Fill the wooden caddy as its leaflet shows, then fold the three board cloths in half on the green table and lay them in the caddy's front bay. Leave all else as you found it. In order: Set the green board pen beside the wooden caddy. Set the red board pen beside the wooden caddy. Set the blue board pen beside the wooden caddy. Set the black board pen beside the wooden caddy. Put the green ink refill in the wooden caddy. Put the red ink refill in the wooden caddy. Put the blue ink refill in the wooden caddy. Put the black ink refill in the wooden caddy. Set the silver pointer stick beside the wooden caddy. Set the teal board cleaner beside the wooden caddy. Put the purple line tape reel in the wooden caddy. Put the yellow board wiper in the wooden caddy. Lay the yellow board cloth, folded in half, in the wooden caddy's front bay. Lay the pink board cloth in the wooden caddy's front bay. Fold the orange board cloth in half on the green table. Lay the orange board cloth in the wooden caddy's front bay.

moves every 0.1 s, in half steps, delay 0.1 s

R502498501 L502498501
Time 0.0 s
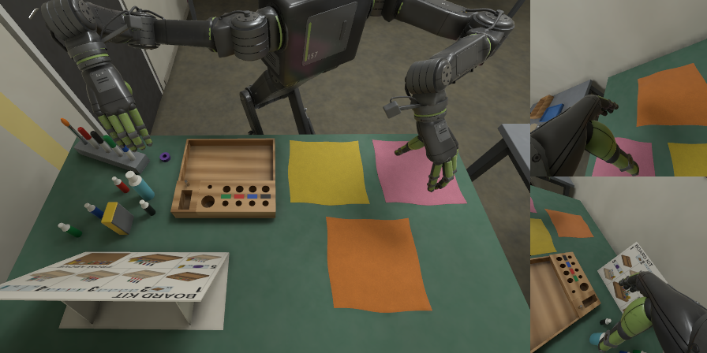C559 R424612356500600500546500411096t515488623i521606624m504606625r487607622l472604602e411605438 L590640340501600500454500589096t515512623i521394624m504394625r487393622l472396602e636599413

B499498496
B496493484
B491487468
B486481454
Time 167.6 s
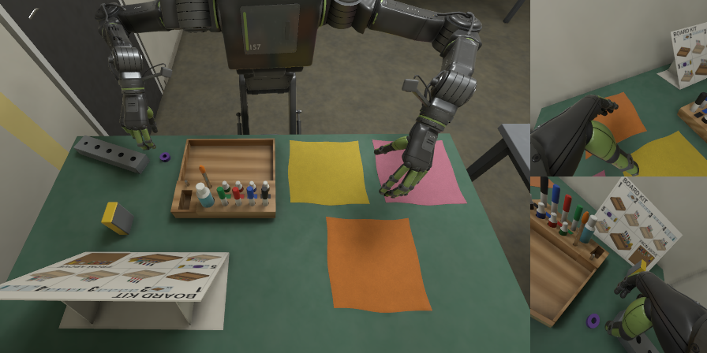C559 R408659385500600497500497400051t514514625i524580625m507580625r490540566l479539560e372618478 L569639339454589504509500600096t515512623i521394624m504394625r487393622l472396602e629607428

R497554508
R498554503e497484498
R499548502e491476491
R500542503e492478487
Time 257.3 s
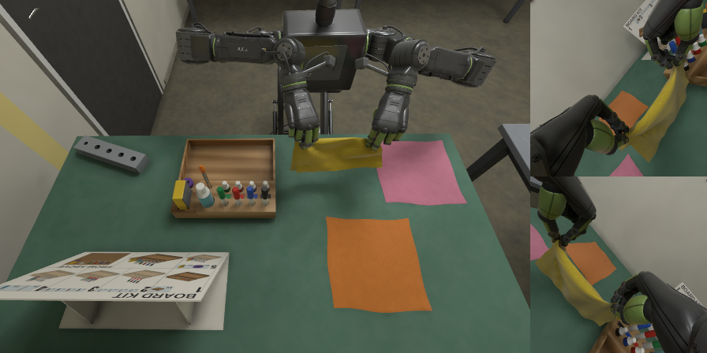C559 R523639363499598482530483406000t517545624i524557624m506553624r490543556l478542551e448610427 L568641360499598483539516591000t515468625i524456624m507452625r490457556l478458551e646625415

hold
hold
hold
hold
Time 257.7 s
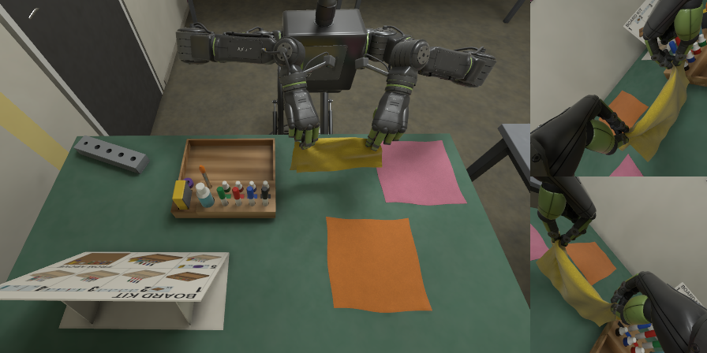C559 R523640363499598482530483406000t517545624i524557624m506553624r490543556l478542551e448610427 L568641360499598482539516591000t515468625i524456624m507452625r490457556l478458551e646625415

hold
hold
hold
hold
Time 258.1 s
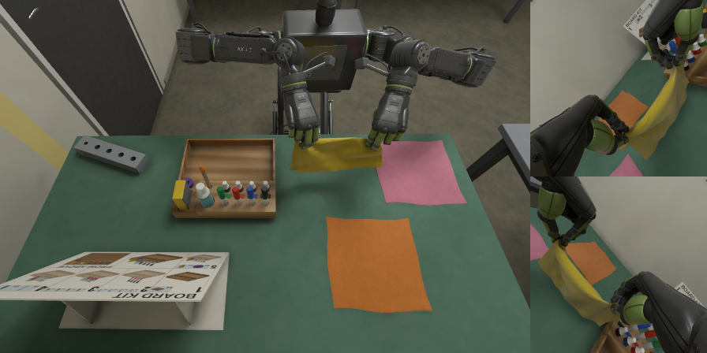C559 R523640363499598482530483406000t517545624i524557624m506553624r490543556l478542551e448610427 L568641360499598482539516591000t515468625i524456624m507452625r490457556l478458551e646625415

hold
B500499500
B499493500
B497482499
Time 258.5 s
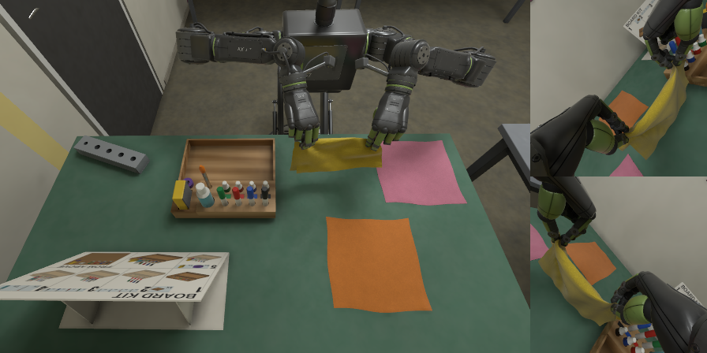C559 R523640363499598482530483406000t517545624i524557624m506553624r490543556l478542551e447610427 L568641360499598482539516591000t515468625i524456624m507452625r490457556l478458551e646625415

B495471499
R489496505501500498500 L489496505 B494461498
R492496504 B493452498
B492445498
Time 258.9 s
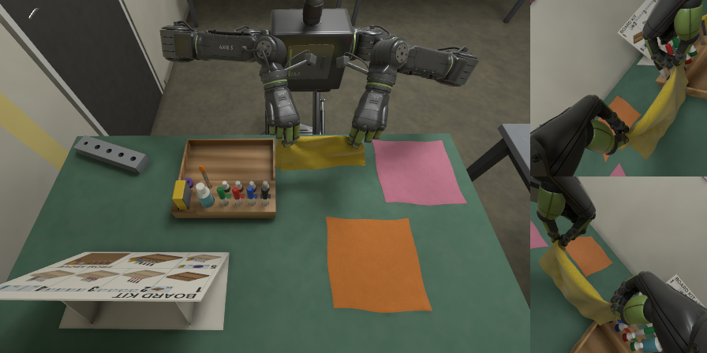C559 R508639365499598482529483406000t517545624i524557624m506553624r490543556l478542551e435610430 L554641363499598482539516591000t515468625i524456624m507452625r490457556l478458551e634625417

R499500502 B491441497
B490438497
B490436497
B490437497
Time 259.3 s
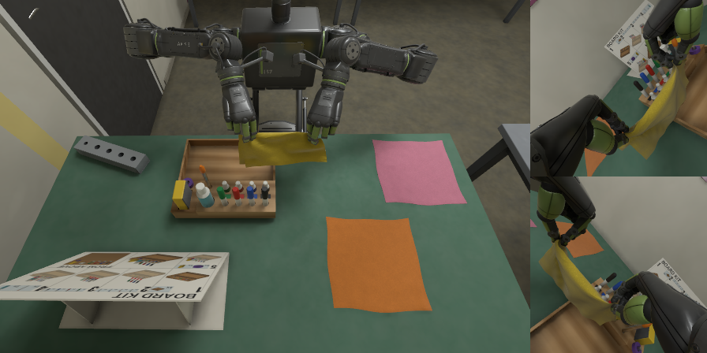C559 R477639371499598483528483406000t517545624i524557624m506553624r490543556l478542551e402610436 L522641368499598482540516590000t515468625i524456624m507452625r490457556l478458551e601625422

B491441497
B491446498
B492452498
B494460498
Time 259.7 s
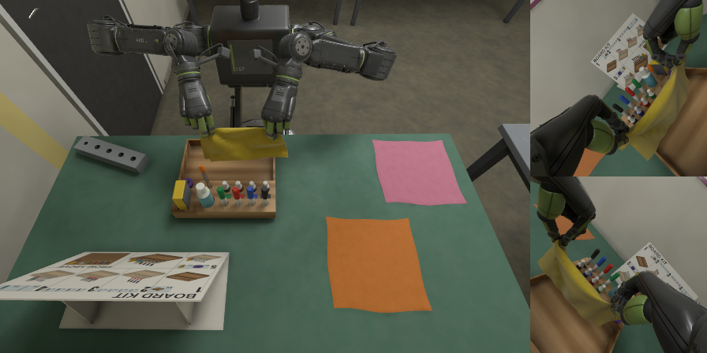C559 R451640376499598483528483405000t517545624i524557624m506553624r490543556l478542551e378610441 L496641372499598482540516590000t515468625i524456624m507452625r490457556l478458551e576625426

B496469499
B497480499
B498491500
hold
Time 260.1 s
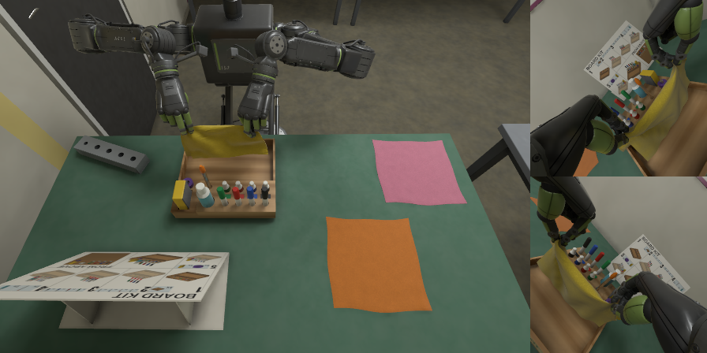C559 R441640377499598483527483405000t517545624i524557624m506553624r490543556l478542551e369610443 L486641374499598482541516590000t515468625i524456624m507452625r490457556l478458551e567625427

hold
hold
hold
hold
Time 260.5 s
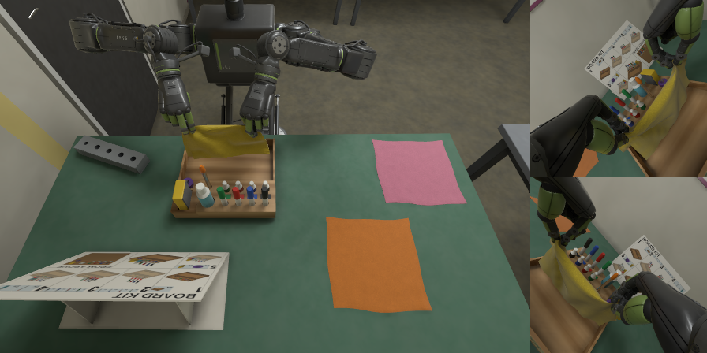C559 R442640377499598483527484405000t517545624i524557624m506553624r490543556l478542551e368610443 L488641374499598483541516590000t515468625i524456624m507452625r490457556l478458551e566625427

hold
hold
hold
hold
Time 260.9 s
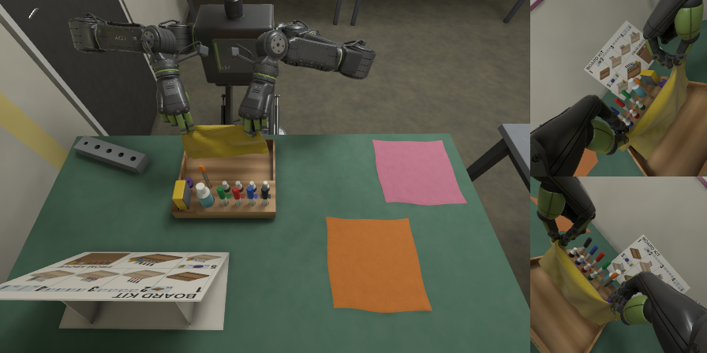C559 R442640377499598483527483405000t517545624i524557624m506553624r490543556l478542551e368610443 L487641374499598482541516590000t515468625i524456624m507452625r490457556l478458551e566625427

hold
hold
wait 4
R500502497 L501502496
R503506490 L503506490
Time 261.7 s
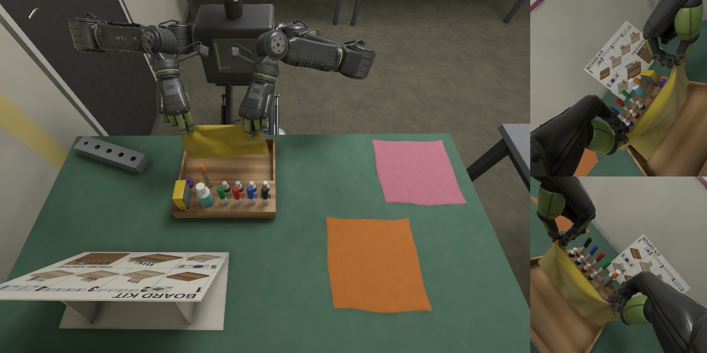C559 R442640377499598483527483405000t517545624i524557624m506553624r490543556l478542551e368610443 L487641374499598482541516590000t515468625i524456624m507452625r490457556l478458551e566625427

R504514478498498499500 L503514480498498499500
R505520469497496500500 L505520469497496500500
R505524466 L505524466
R504526468497498500500 L505526469497498500500
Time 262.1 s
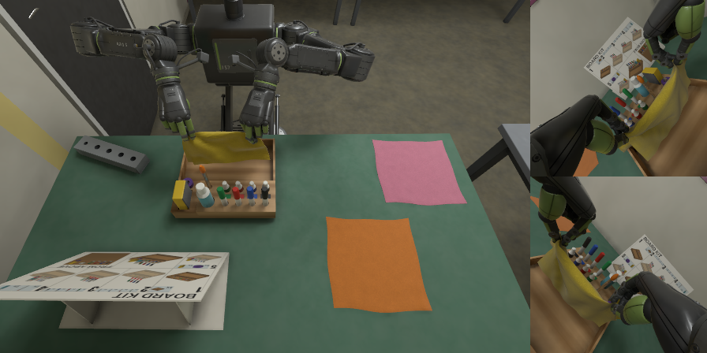C559 R442644372499598482529483406000t517545624i524557624m506553624r490543556l478542551e370613440 L488645368499598482539517590000t515468625i524456624m507452625r490457556l478458551e565628426

R503530472496498499500 L503530472
R501534478496500499500 L501532478496500499500
R501538486496500499500 L500534483494500501500
R500538493493500500500e495514496 L501536488494500501500
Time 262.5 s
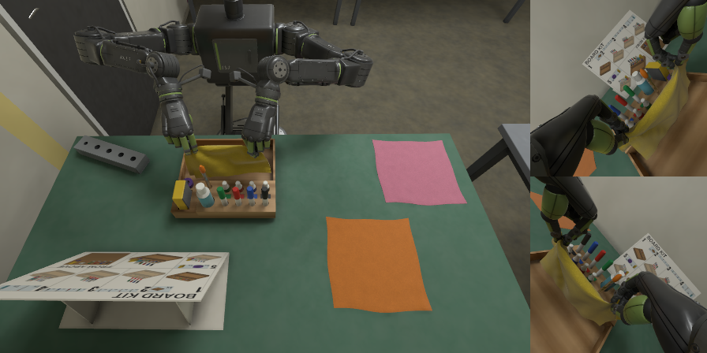C559 R443650366499598480530481406000t517545624i524557624m506553624r490543556l478542551e370616438 L488652362500598480539519590000t515468625i524456624m507452625r490457556l478458551e565631425

R501536508493500500500 L502538504493500500500
R501532523493500500500 L500534520493500500500
R501530533493500500500 L502532531493500500500
R500530537493500500500 L501528536493500500500
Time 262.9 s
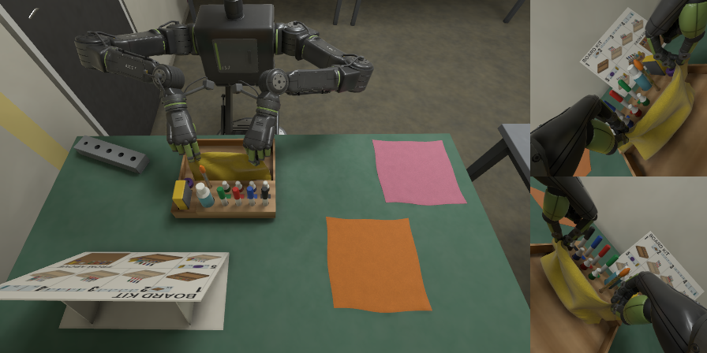C559 R443659367500597474530476408000t517545624i524557624m506553624r490543556l478542551e367620438 L489661363499597475539524589000t515468625i524456624m507452625r490457556l478458551e569637426

R500528537493500500500 L501528536493498500500
R501528536493500500500 L500528534493500500500
R501530536494500501500 L500528534493500500500
R501530536494500501500 L501528536494500501500
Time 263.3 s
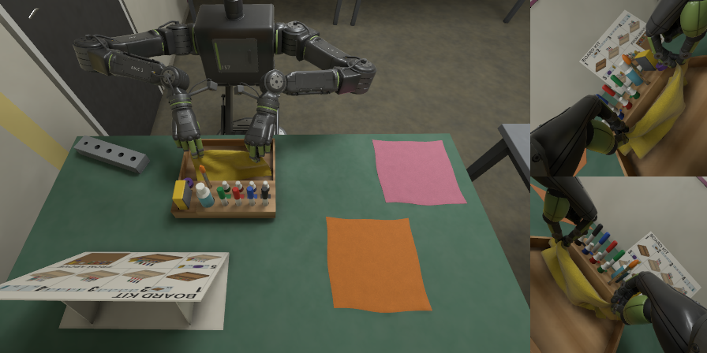C559 R443665374500595469529471409000t517545624i524557624m506553624r490543556l478542551e364623439 L489667370500595470539528588000t515468625i524456624m507452625r490457556l478458551e572640428

R500530534492500501500e492512504 L501528536493500500500
R500532534492500501500 L502528534493500500500
R502530534493500500500 L500528534493500500500
R501528533494500501500 L501528533494500501500
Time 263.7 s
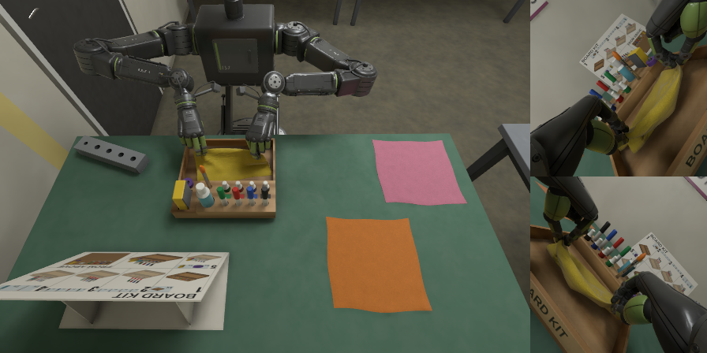C559 R443672381500593464530466411000t517545624i524557624m506553624r490543556l478542551e362626440 L489673377499593464539533586000t515468625i524456624m507452625r490457556l478458551e574644430

R500520524 L501520526496500499500
R499512514497500500500 L501512516
R500506507 L500504507
L499500504500500500500
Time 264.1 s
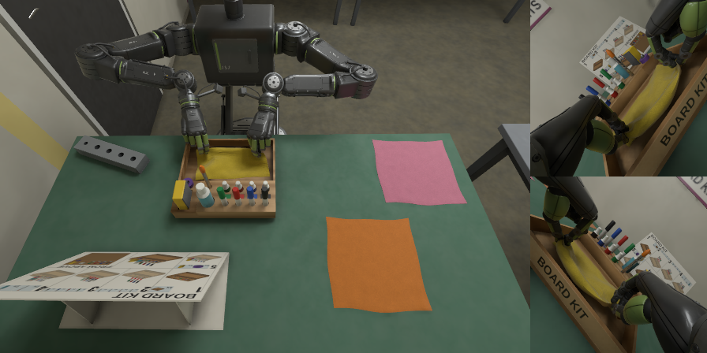C559 R443677386499592461530463412000t517545624i524557624m506553624r490543556l478542551e361630440 L489678382500592461539536585000t515468625i524456624m507452625r490457556l478458551e576647431

L499498502
hold
L500498503
R501500506 L502502507
R500502510 L503504510
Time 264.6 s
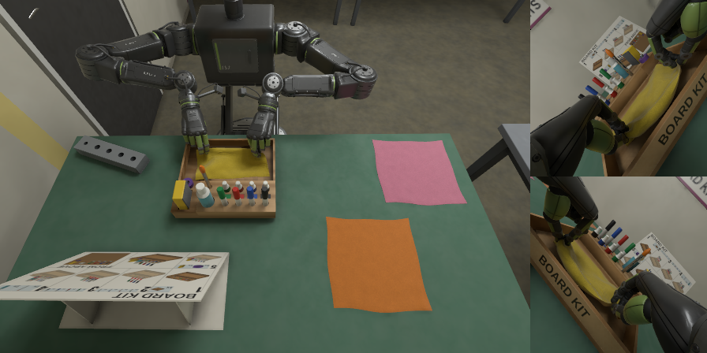C559 R443677386499592461530463412000t517545624i524557624m506553624r490543556l478542551e361630440 L489678382500592461539536585000t515468625i524456624m507452625r490457556l478458551e575647430

R500502510 L502504511
R499500509 L501502508
L501500506
hold
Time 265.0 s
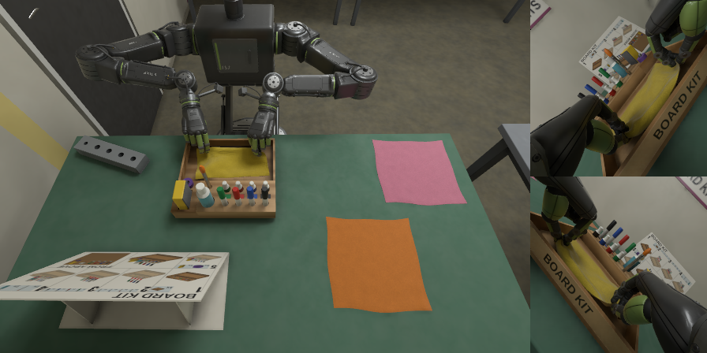C559 R443678388499592461530463412000t517545624i524557624m506553624r490543556l478542551e361630440 L489679384500592461539536585000t515468625i524456624m507452625r490457556l478458551e576648431

hold
hold
R502496501t501521490i498492497m500493496r500500501l500500501 L498496499t503470488i496506497m498510494r500501501l500500501
R501496498t500503497i499502499m500505499r500499502l500500503 Lt501487495i499494501m499495498r500502503l501502502
R502494497t498482501i500514501m501518501r500498505l501498506 L498494499t500507499i501478502m500480501r500501505l501502505
